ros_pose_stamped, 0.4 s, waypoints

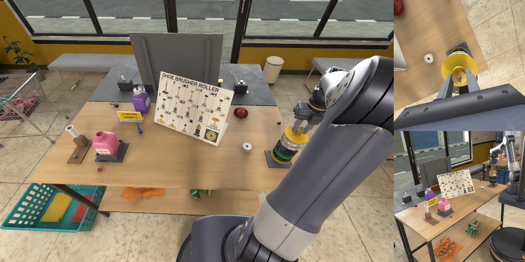R 465 -244 235, -1 1 -100, -19 -98 -1, 31. Base. Head 2 50. Camera 18 156 733, 65 3 -76, 4 -100 0
pose: {position: {x: 0.4652, y: -0.2436, z: 0.2348}, orientation: {x: -0.995, y: 0.097, z: 0.004, w: 0.003}}
gripper: {position: 0.0309}
base: {forward: 0.0000, left: 0.0000, turn_left: 0.000}
head: {pan: 0.041, tilt: 0.865}

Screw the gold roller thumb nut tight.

pose: {position: {x: 0.4650, y: -0.2439, z: 0.2343}, orientation: {x: -0.989, y: 0.149, z: 0.004, w: 0.003}}
gripper: {position: 0.0208}
